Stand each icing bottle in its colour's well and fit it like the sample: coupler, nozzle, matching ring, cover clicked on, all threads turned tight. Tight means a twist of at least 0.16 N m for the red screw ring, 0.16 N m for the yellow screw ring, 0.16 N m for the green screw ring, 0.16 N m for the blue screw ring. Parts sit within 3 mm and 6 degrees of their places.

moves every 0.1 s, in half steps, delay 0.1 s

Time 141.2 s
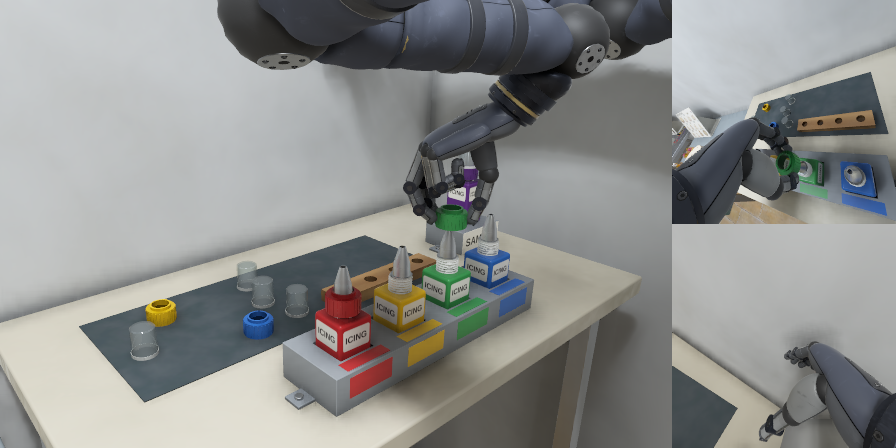C520 R509513489500600500430500571096t515488623i521606624m504606625r487607622l472604602e597501459 L535553412500600500596500473030t516478624i524434626m506432625r490458556l478458551e490497367

Lt501483496r500499499
hold
L499502501e500492503
L497506503e500486506
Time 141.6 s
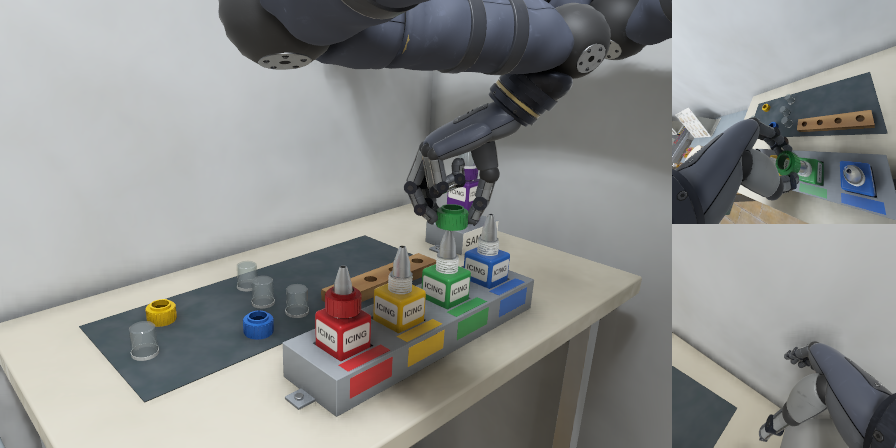C520 R509513489500600500430500571096t515488623i521606624m504606625r487607622l472604602e597501459 L535553412500600500596500473030t516478624i524434626m506432625r490457556l478458551e490497367

L499514501e500488506
L500524500e501494504
L500530500
L500534500
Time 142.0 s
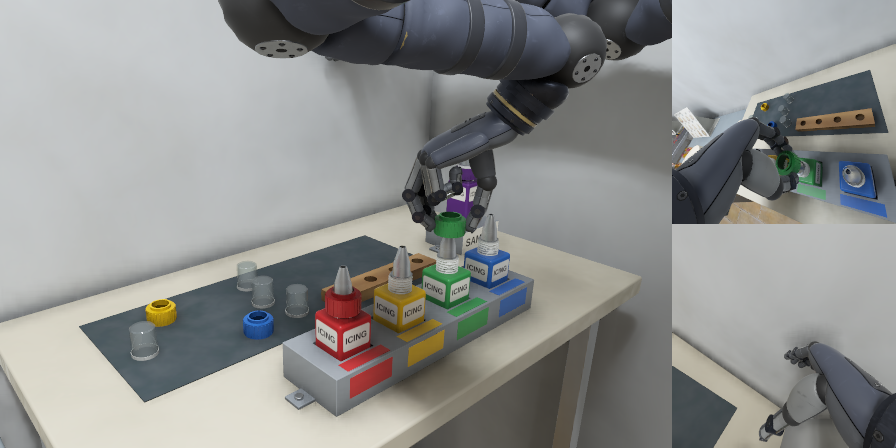C520 R509514489500600500430500571096t515488623i521606624m504606625r487607622l472604602e597501459 L535556412500600500596500473030t516478624i524434626m506432625r490457556l478458551e491495368

L500532500
L499526499
L500518500
L500512500
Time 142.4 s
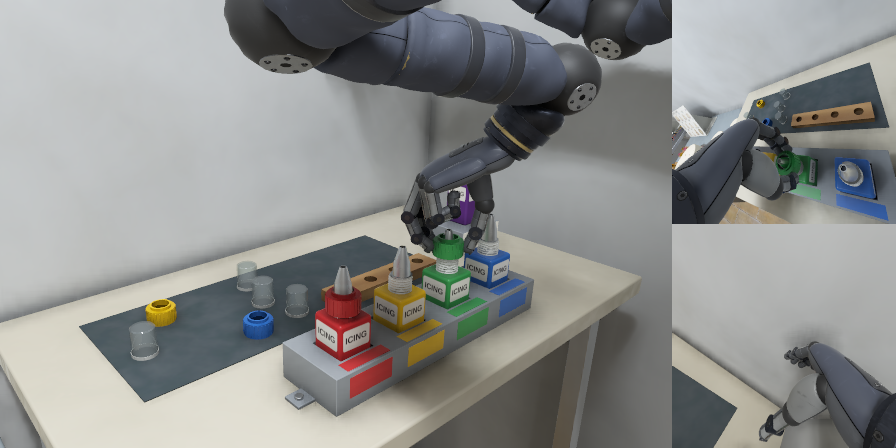C520 R509513489500600500430500571096t515488623i521606624m504606625r487607622l472604602e597501459 L535563412500600500596500473030t516478624i524434626m506432625r490457556l478458551e492498367

hold
hold
Le501492504
Le502470514
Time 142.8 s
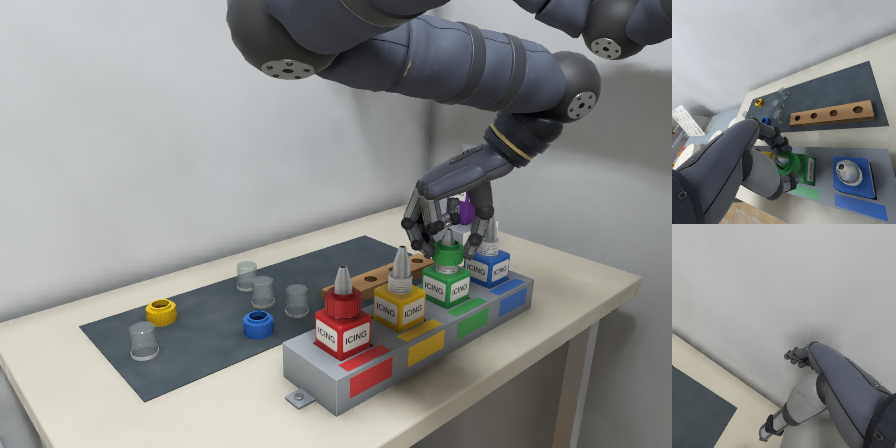C520 R509513489500600500430500571096t515488623i521606624m504606625r487607622l472604602e597501459 L535565412500600500596500473030t516478624i524434626m506432625r490457556l478458551e492499367

Le505452523
Le509442527
Le509442524
hold
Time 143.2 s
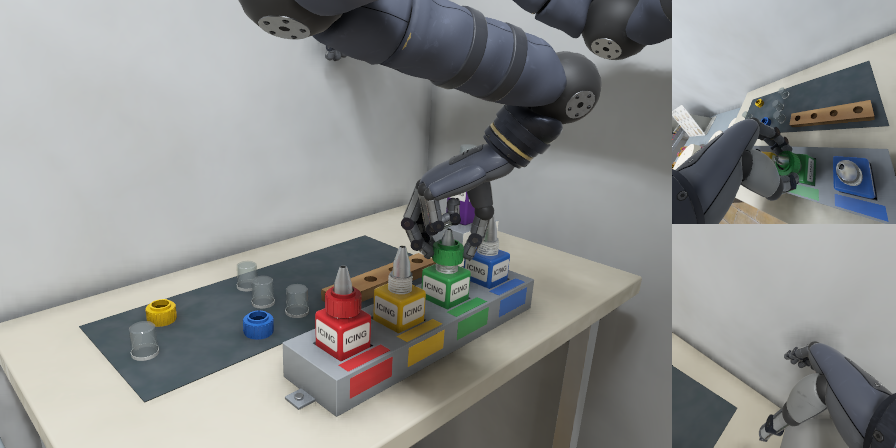C520 R509513489500600500430500571096t515488623i521606624m504606625r487607622l472604602e597501459 L535565412500600500596500473030t516478624i524434626m506432625r490457556l478458551e493489371

hold
hold
L500502500499542499500t501482496m500507498e474516475
L501500499500584500500t501480495i499510497m500508497e448504456
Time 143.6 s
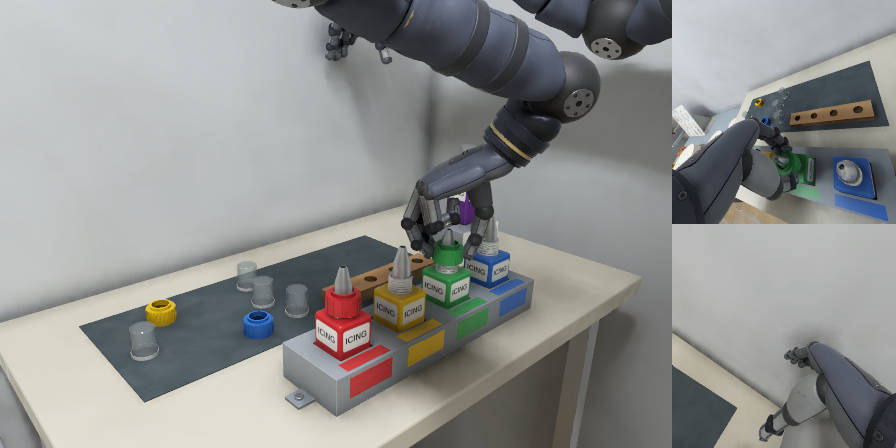C520 R509513489500600500430500571096t515488623i521606624m504606625r487607622l472604602e597501459 L535565412500600500596500473030t516478624i524434626m506432625r490457556l478458551e494485373

L500500497500598500500i499511497e439484450
L500500497500600500500
L500500497500600500500e448448453
L501500499500602500500
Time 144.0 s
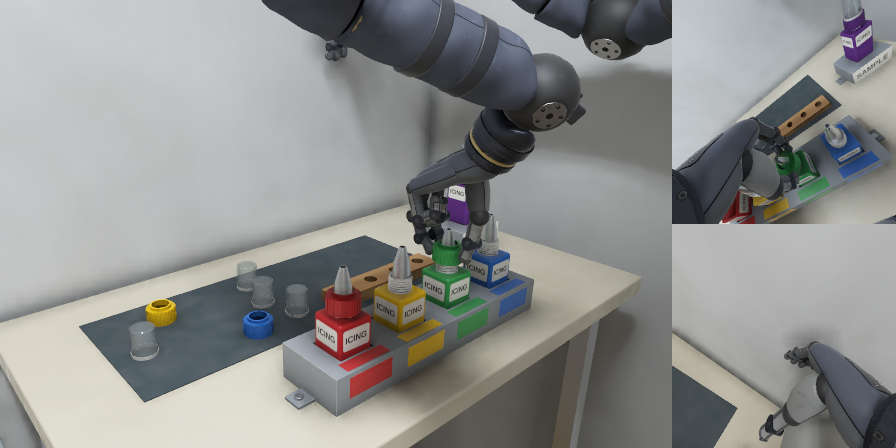C520 R509513489500600500430500571096t515488623i521606624m504606625r487607622l472604602e597501459 L535565412500600500559500419030t516478624i525434626m507432625r490457556l478458551e482483363

L501502499500602500500e463436461
L500502497501600499500
L497500497500600497500e499428493
L497500497499602499500
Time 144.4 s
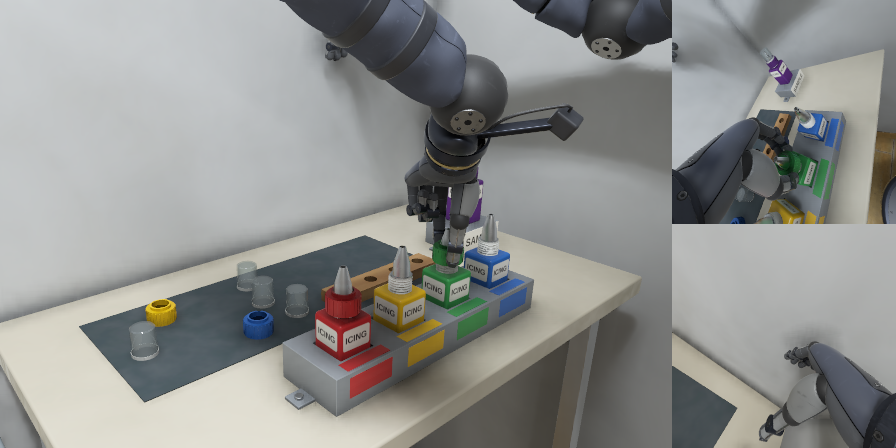C520 R509513489500600500430500571096t515488623i521606624m504606625r487607622l472604602e597501459 L536565412499600500488500401030t516478624i525434626m507432625r490457556l478458551e475469356

L499500499500602500500
L499502501500600500500
L499500501500600500500e555468550
L497500500501602499500e537500537
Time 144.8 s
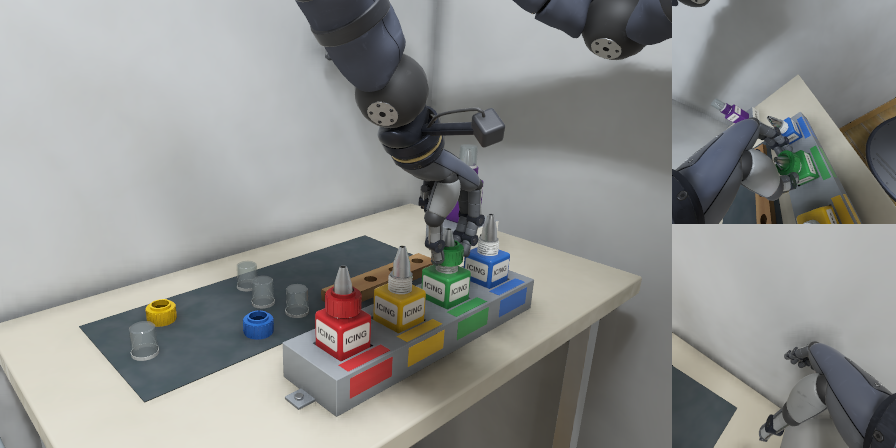C520 R509513489500600500430500571096t515488623i521606624m504606625r487607622l472604602e597501459 L536565412500600500424500435030t516477624i525434626m507432625r490457556l478458551e483454363

L497500500500602500500e516532523
L497500500500602500500e505556517
L497502500501600501500e505570517
L497502503501592501500e508572514
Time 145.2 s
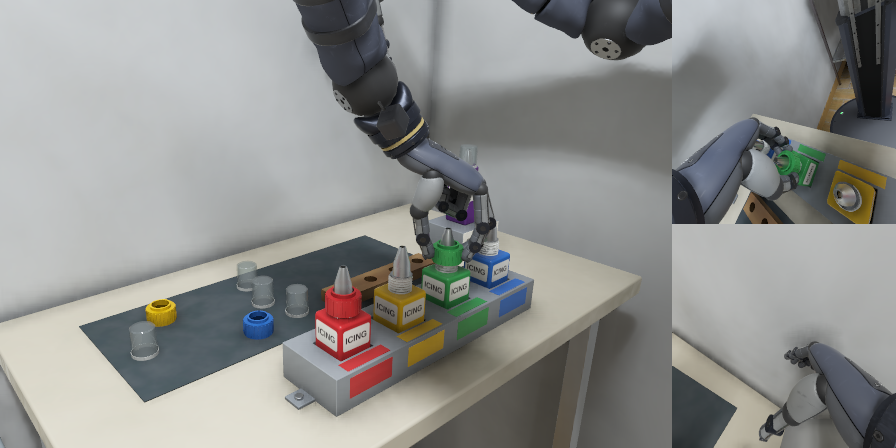C520 R509513489500600500430500571096t515488623i521606624m504606625r487607622l472604602e597501459 L535565412501600500400501505030t516478624i525434626m507432625r490457556l478458551e488459369

L497500503500558503500e509552513
L497500503499522501500
hold
hold
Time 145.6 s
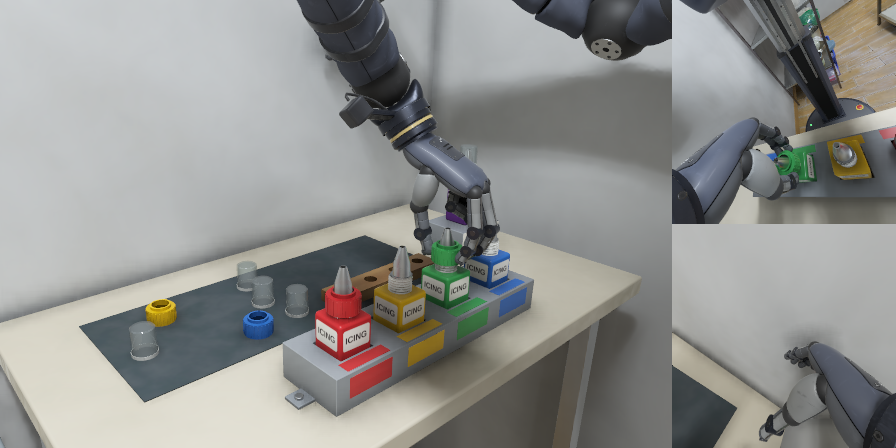C520 R509514489500600500430500571096t515488623i521606624m504606625r487607622l472604602e597501459 L535565412500600500412500548030t516477624i525434626m507432625r490457556l478458551e489470371

L499502501501498501500t501485497i498508498m499506498
L499502501501496501500t500495499i499503499m500502499e492506494
L499500501501494501500t500501500i500499500m500499500e489508491
L500502500500486500500t500502500i500498500m501498500e483512485
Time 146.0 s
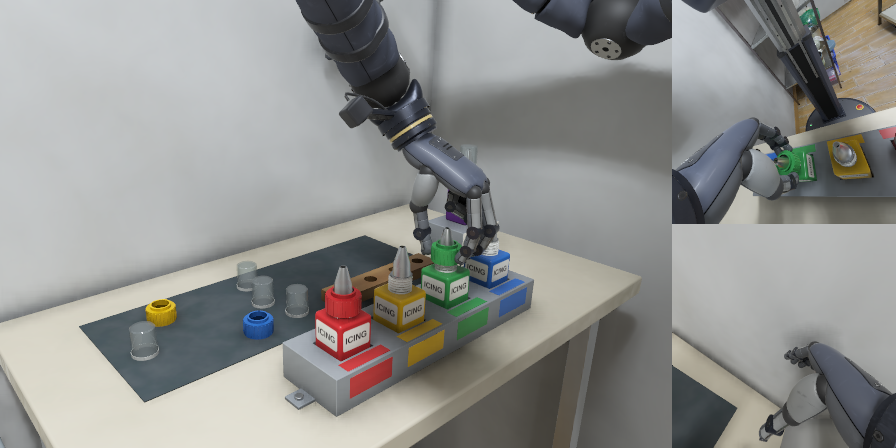C520 R509513489500600500430500571096t515488623i521606624m504606625r487607622l472604602e597501459 L535565412500600500412500547030t516478624i524434626m506432625r490457556l478458551e488470370

L500502500500452500500t500503500i500497500m500497500e455524455
L500502500500420500500t500504500i500496500m500496500e436524431
L499498499501404499500t500505500i500490499m500494500r500502504l501502502
L502498496501402499500t500502500i499491499l500501503
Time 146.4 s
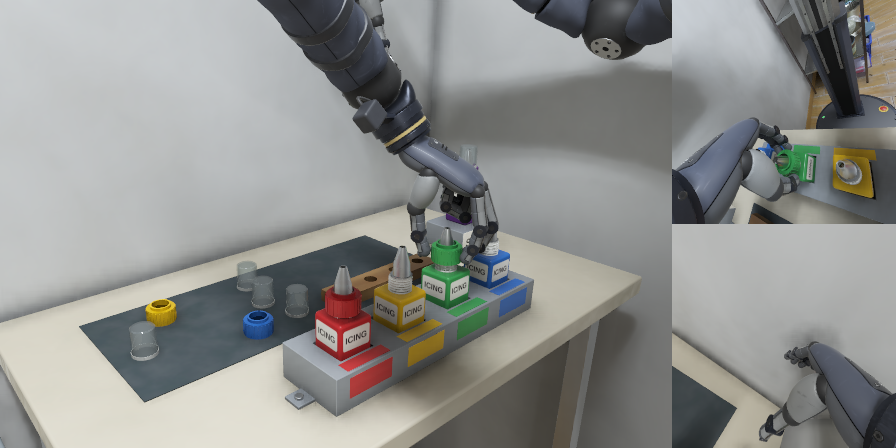C520 R509513489500600500430500571096t515488623i521606624m504606625r487607622l472604602e597501459 L535565412499600500401499514037t516481624i525430626m507428625r490457556l478458551e480474362

L503498500501402501500i499494499m500497500r500502507l501502506
L507500502500406500500i499500500l500500504
L504498502501424499500r500500504l500500502
L500498503501444499500r500500502l500500502
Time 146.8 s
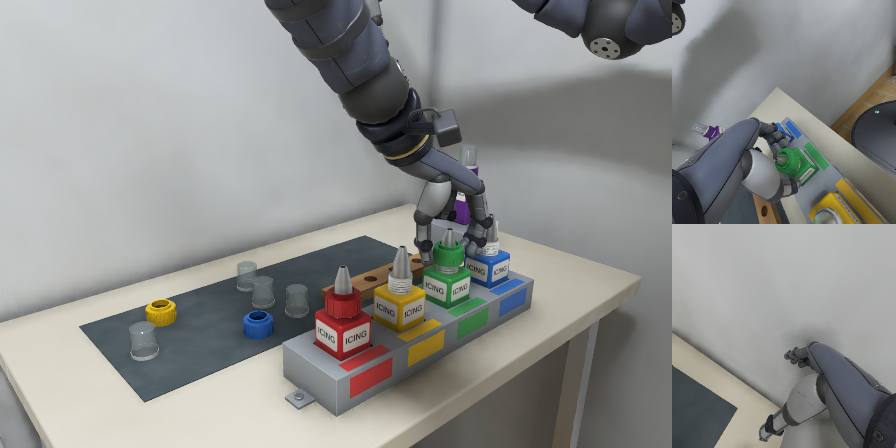C520 R509513489500600500430500571096t515488623i521606624m504606625r487607622l472604602e597501459 L535565412500600500416500445046t516483624i524422625m507423625r490459562l479460556e479460359

L499498501501454499500r500500502e535464525
L497500500500454500500r500500502e518484513
L497500500501438501500l500500501e510498510
L501500501501416501500e497520506
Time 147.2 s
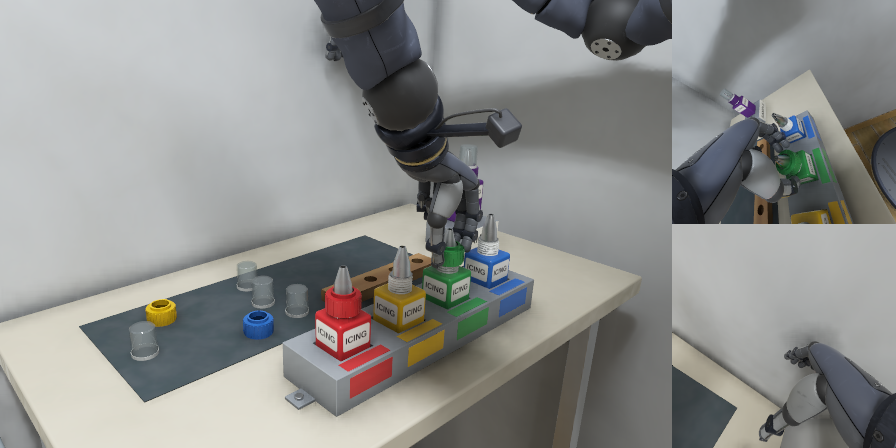C520 R509513489500600500430500571096t515488623i521606624m504606625r487607622l472604602e597501459 L535565412501600500444501417045t516483624i523423625m507423625r490459565l478460558e486451365

L503500500499404501500e480556497
L501502499497402500500l501501501e468596486
Re500502500 L500502500500402500500e468632481
L500500500500402500500e486652483
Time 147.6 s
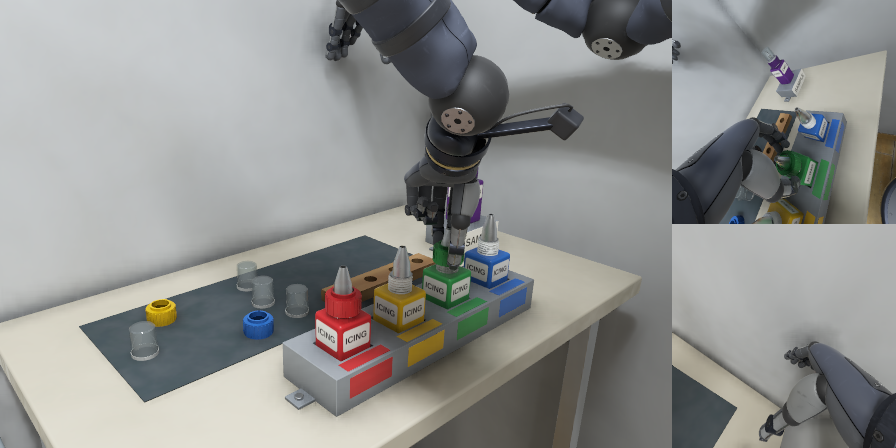C520 R510513489500600500430500571096t515488623i521606624m504606625r487607622l472604602e597501459 L536565412500600500508500400045t516483624i523423625m507423625r490459566l478460559e483462364

L499500501500400500500
L499502501500400500500
L504500504501400501500
L504500504501404501500e553564527
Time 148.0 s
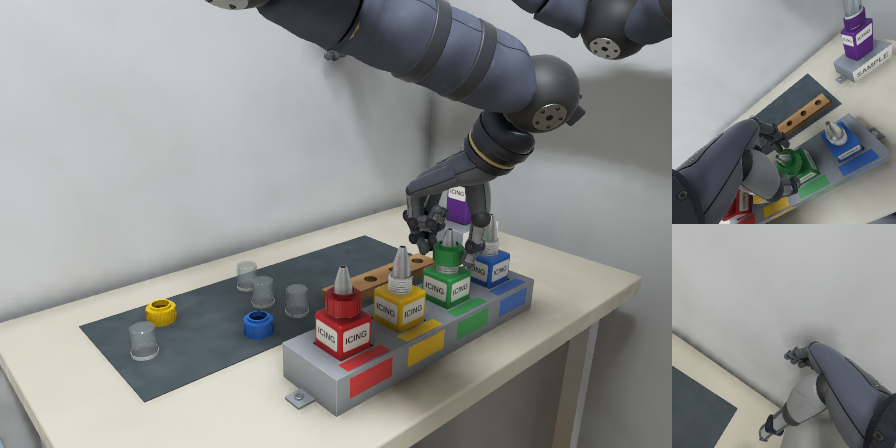C520 R509513489500600500430500571096t515488623i521606624m504606625r487607622l472604602e597501459 L535565412500600499573499432045t516483624i523423625m507423625r490459566l479461560e485488364

L500500503501438501500
L499500501501476501500
hold
hold
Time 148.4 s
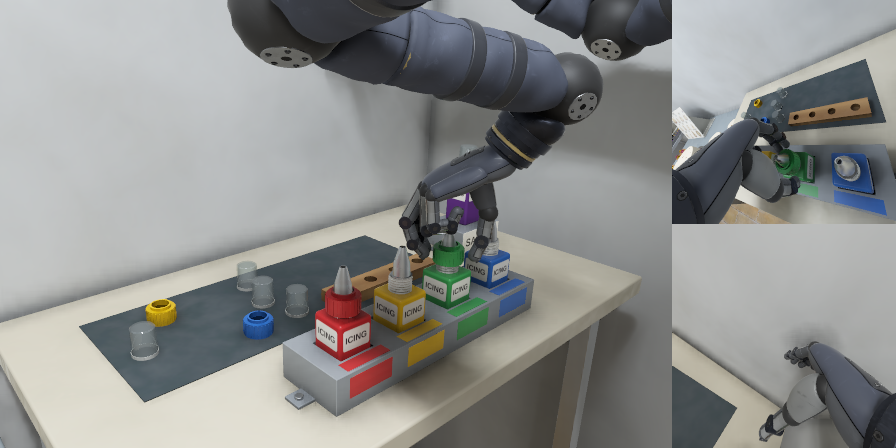C520 R509514489500600500430500571096t515488623i521606624m504606625r487607622l472604602e597501459 L535565412500600499596500472045t516483624i523423625m507423625r490459566l479461560e492497368

L501500501500502500500t499497500i500503500m500503500
L501500501500504500500t499495500i500504500m500504500
Li500504500m500504500
L497500500500502500500t500496500i500504500m500504500
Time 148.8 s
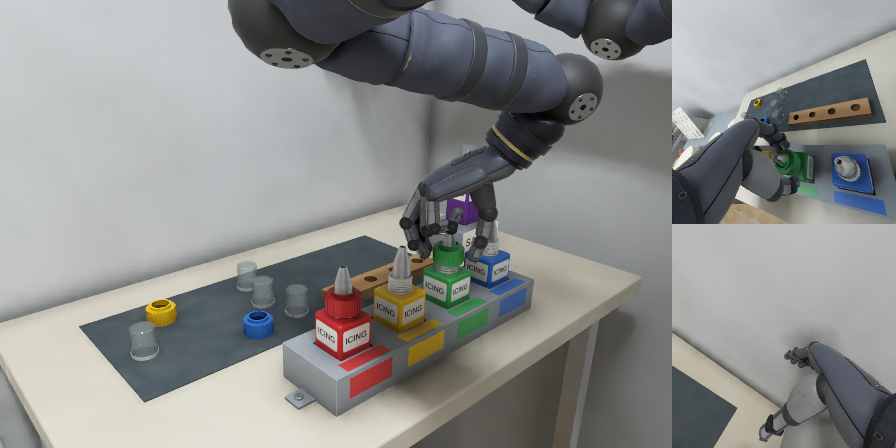C520 R509513489500600500430500571096t515488623i521606624m504606625r487607622l472604602e597501459 L536565412500600499596500471040t515481624i523426625m507426625r490459566l479461560e492497368

L497498500500504500500t500496500i500504500m500504500
L500498500500514500500t500496500i500504500m500504500
L500500500500548500500t500501500i500504500m500501500
L500500500501582499500t500497499i500501500e453446476
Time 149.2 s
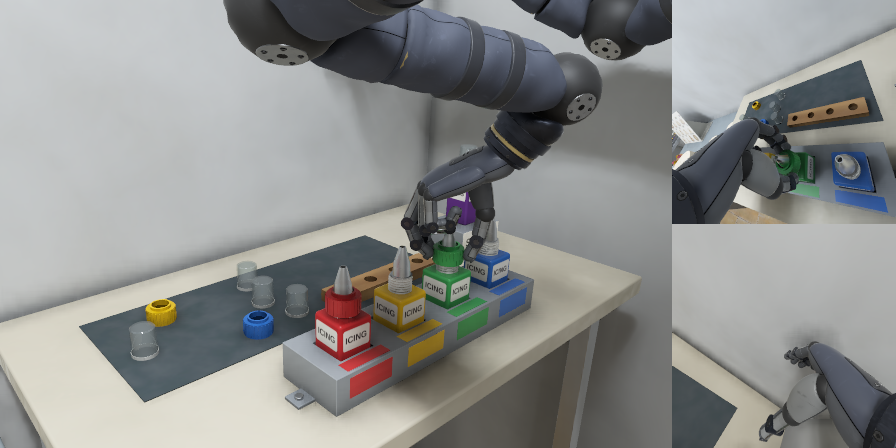C520 R509513489500600500430500571096t515488623i521606624m504606625r487607622l472604602e597501459 L535565412500600499594500466033t515478625i523430625m507429625r490459566l479461560e491496368

L500500497500596497500t501489498i500503500m499504499r500500498l500500498e442460456
L500500497499600499500t501482496i500505499m499508498r500500497e436490431
L499500499500600500500t500481495i499507498m499509497l501500497
L499500499501600499500t499481495i499509498m500510497r500500497l501499497
